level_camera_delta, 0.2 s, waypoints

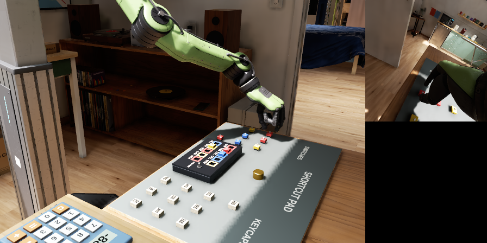R 280 400 953, 12 99 8, 82 -5 -57, 12, tips 15 27 125, 15 66 126, 6 44 74, -10 40 66. Base. Camera 445, 0 37 93, 100 0 0

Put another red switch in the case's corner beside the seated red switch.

R498516500502500502492t500506500i500494500m500500500r500500500
